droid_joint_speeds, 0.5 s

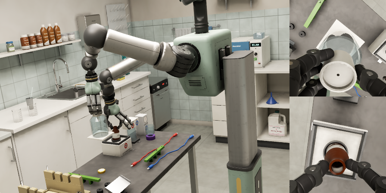R joints 91 -13 -122 45 -74 15 -45, 617 11 155, 4 -16 -99, -96 -27 0, 22, tips 0 -21 145, 23 92 137, 0 18 147, -23 91 138. L joints 123 39 -124 103 -73 22 -88, 537 250 333, 0 0 -100, 54 -84 0, 42, tips 0 31 144, 23 -14 146, 0 -29 146, -23 -18 146. Torso joints 928. Base. Camera -561 1554 792, 51 -82 -24, -86 -50 -11

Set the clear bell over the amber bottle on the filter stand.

[0.19, 0.29, 0.13, 0.51, -0.01, -0.08, 0.01, 0.58, 0.000, -0.031, 0.000, 0.000, 0.019, -0.013, 0.000, 0.033, 0.000, 0.000, 0.021, -0.016, 0.00, 0.00, 0.00, 0.00, 0.00, 0.00, 0.00, 0.79, 0.000, 0.000, 0.000, 0.000, 0.000, 0.000, 0.000, 0.000, 0.000, 0.000, 0.000, 0.000, -0.001, 0.000, 0.000, 0.000]
